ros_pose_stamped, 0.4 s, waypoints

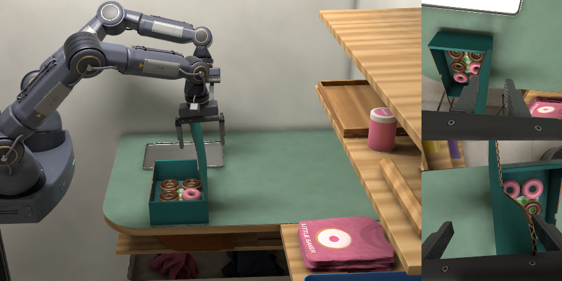R 594 -70 242, 7 0 -100, -100 0 -7, 110. L 604 204 247, 0 -43 -90, 100 1 0, 35. Base. Camera 605 -1617 1000, 1 90 -44, 100 -2 -2
right_pose: {position: {x: 0.5939, y: -0.0699, z: 0.2420}, orientation: {x: -0.708, y: 0.705, z: -0.023, w: 0.023}}
right_gripper: {position: 0.1095}
left_pose: {position: {x: 0.6044, y: 0.2039, z: 0.2466}, orientation: {x: 0.687, y: 0.693, z: -0.155, w: 0.156}}
left_gripper: {position: 0.0350}
base: {forward: 0.0000, left: 0.0000, turn_left: 0.000}

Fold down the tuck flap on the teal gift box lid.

right_pose: {position: {x: 0.5700, y: -0.0707, z: 0.1936}, orientation: {x: -0.709, y: 0.705, z: -0.023, w: 0.023}}
left_pose: {position: {x: 0.6057, y: 0.2038, z: 0.2461}, orientation: {x: 0.687, y: 0.693, z: -0.155, w: 0.156}}
base: {forward: 0.0001, left: -0.0001, turn_left: 0.000}
